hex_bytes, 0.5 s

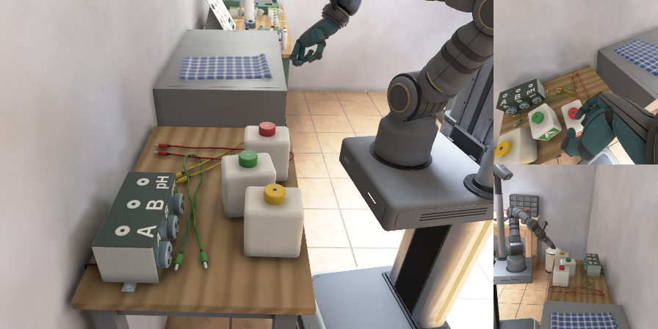R 134 287 817, -20 64 -74, -66 47 58, 10, tips 15 24 90, 15 56 91, 5 36 62. Base. Camera 591, 0 57 82, 100 -1 0

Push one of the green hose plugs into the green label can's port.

AF191EABB9CE74F44CDFC800800800800800800800800800800800800
